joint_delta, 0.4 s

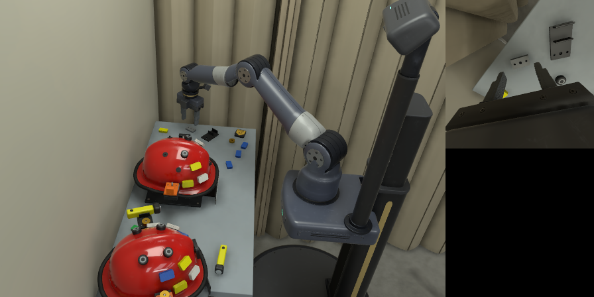R joints 39 68 39 0 72 -97, 556 -404 57, 1 0 -100, -85 53 -1, 58. Torso joints 495. Base. Camera 362 1166 1125, 2 -79 -61, -100 -7 5

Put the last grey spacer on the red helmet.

R502527509500466498500 B500500500
